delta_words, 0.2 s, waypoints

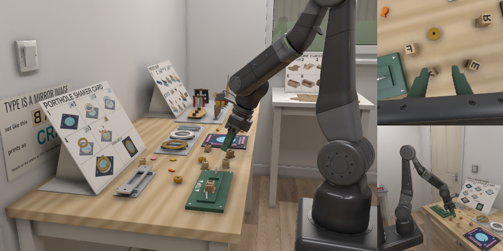R 126 382 1150, -35 93 13, 38 1 93, 40. Base. Camera 452, 0 26 97, 100 1 0

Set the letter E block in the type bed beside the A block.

R right 11 down 5 away 35 cw 15 B500500500
